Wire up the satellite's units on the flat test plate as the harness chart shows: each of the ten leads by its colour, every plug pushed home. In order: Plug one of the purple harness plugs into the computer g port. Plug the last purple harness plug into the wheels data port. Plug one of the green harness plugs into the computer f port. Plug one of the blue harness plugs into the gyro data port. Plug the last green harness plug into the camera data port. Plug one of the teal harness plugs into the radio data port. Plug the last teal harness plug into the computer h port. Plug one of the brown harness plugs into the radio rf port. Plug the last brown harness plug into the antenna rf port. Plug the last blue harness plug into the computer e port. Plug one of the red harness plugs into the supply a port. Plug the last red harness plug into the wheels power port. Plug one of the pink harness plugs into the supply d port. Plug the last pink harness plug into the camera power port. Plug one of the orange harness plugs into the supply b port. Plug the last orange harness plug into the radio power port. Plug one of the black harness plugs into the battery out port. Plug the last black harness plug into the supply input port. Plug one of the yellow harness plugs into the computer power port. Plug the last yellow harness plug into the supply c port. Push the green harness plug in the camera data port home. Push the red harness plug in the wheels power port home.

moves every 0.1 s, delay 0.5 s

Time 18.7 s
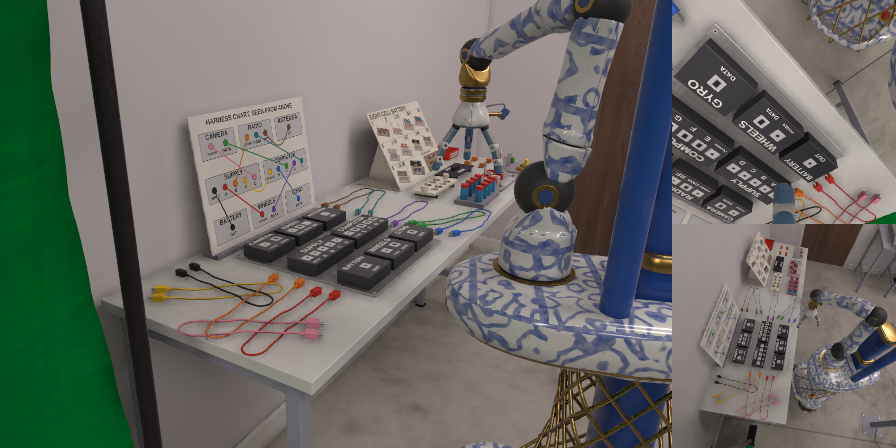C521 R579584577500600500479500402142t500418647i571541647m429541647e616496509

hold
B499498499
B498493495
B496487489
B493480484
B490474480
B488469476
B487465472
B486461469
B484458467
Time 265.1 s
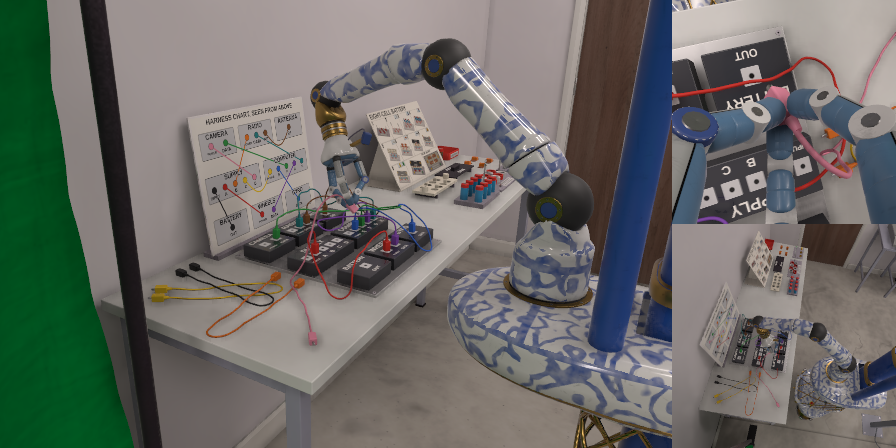C521 R508598549520586453406503466007t500492644i512504647m487504647e554522527

R496531534502487521500
R497536526503488519500i476490484
R498536516503491515500
R499533507503494510500e503509508
R499528502502497505500
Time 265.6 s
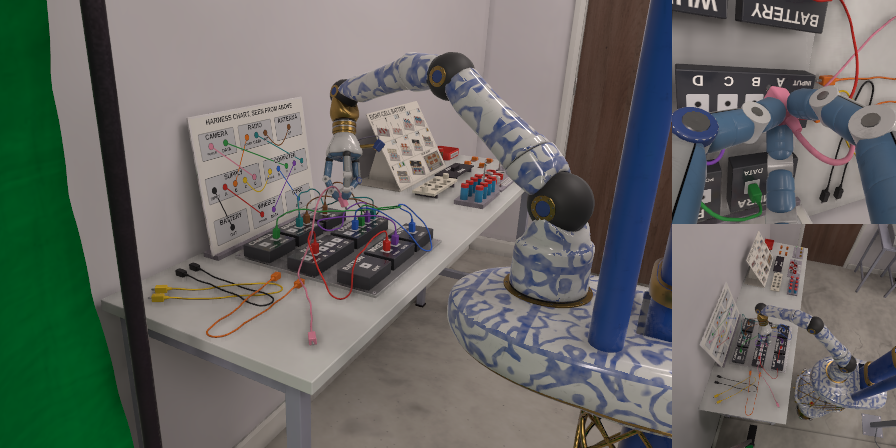C521 R504603571496589454426467441007t500492644i512504647m487504647e559530540

R499521500501499502500
R500511500
hold
hold
hold
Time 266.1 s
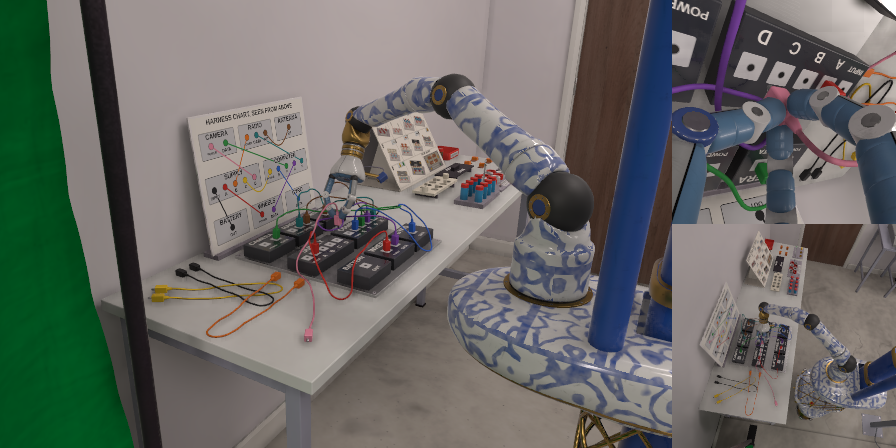C521 R502619583479587455451451428007t500492644i512504647m487504647e563541550

hold
R500500500500500502500
R500501501500500503500
R500502501
R500502500500500501500
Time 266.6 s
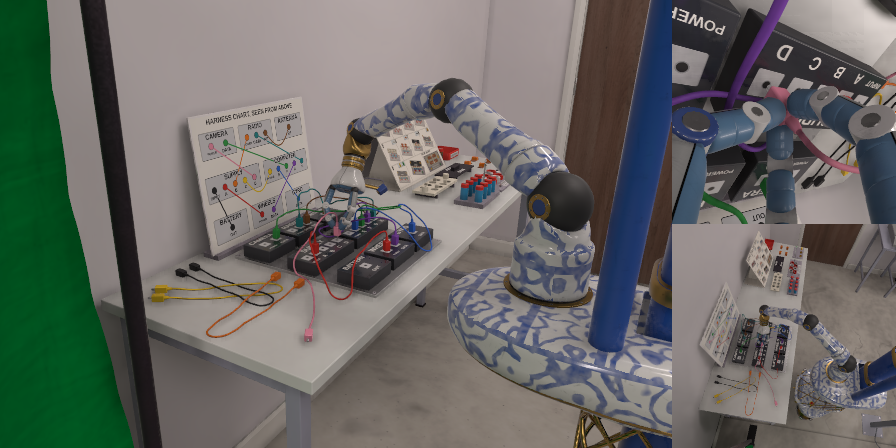C521 R502626583478587455454450427007t500492644i512504647m487504647e563543551

R500502499
R500502499
R500504500
R500506500
R500507500
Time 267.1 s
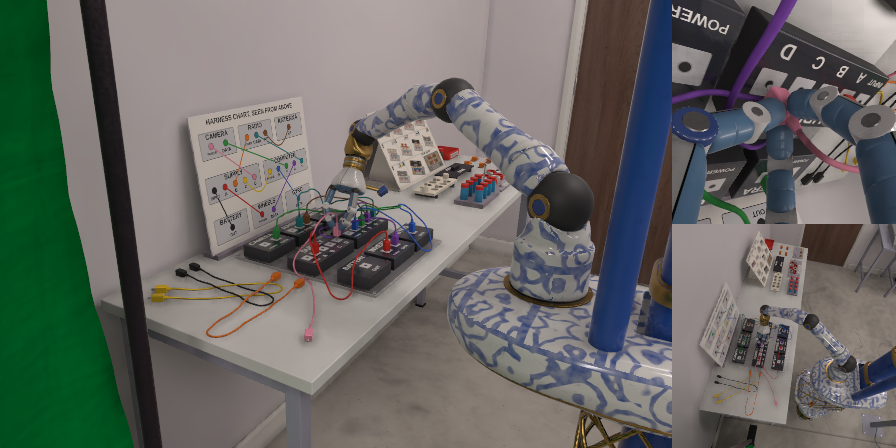C521 R502627584475586455455449427007t500492644i512504647m487504647e563543552

R500507500
R500508500
R500510500
hold
hold
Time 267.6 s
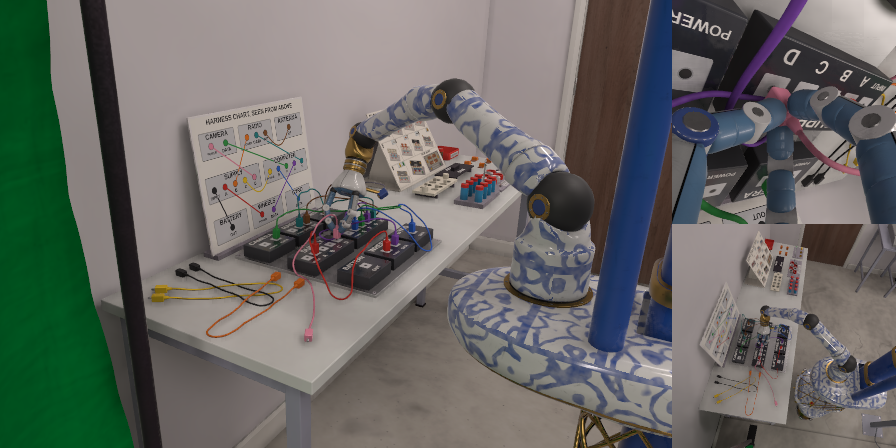C521 R502629583475586455456449427006t500493644i512505647m487504647e564543552

R499505499
hold
Ri477488485m523489485
R500503500t500504497i484492490m516493490
R500502500t500492501i497500497m503500497
R500501500t500484503i507506500m494506500
Rt500483503i508507500m492507500
R500499500i509507501m492507501
